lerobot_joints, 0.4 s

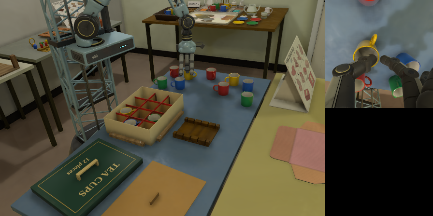R joints -54 37 -9 118 -7 26 104, 480 373 75, 10 -12 -99, 61 -78 15, 6, tips 0 -17 175, 30 123 158, 0 13 177, -30 119 162. Torso joints 494. Base. Camera 1525 -778 767, -64 56 -52, 69 72 -8
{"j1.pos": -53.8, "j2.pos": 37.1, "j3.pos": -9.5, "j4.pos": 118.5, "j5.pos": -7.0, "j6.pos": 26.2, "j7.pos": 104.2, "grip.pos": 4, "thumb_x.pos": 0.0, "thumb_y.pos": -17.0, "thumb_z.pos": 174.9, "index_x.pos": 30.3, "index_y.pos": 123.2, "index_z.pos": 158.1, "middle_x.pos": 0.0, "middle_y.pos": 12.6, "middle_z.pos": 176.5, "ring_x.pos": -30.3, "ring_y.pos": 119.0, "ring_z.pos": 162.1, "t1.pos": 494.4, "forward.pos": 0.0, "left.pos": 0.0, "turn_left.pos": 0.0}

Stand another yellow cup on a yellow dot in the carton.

{"j1.pos": -53.7, "j2.pos": 37.5, "j3.pos": -9.5, "j4.pos": 118.6, "j5.pos": -6.9, "j6.pos": 25.4, "j7.pos": 104.2, "grip.pos": 0, "thumb_x.pos": 0.0, "thumb_y.pos": -12.6, "thumb_z.pos": 176.3, "index_x.pos": 30.3, "index_y.pos": 125.1, "index_z.pos": 157.0, "middle_x.pos": 0.0, "middle_y.pos": 9.2, "middle_z.pos": 178.5, "ring_x.pos": -30.3, "ring_y.pos": 125.0, "ring_z.pos": 157.0, "t1.pos": 494.4, "forward.pos": 0.0, "left.pos": 0.0, "turn_left.pos": 0.0}
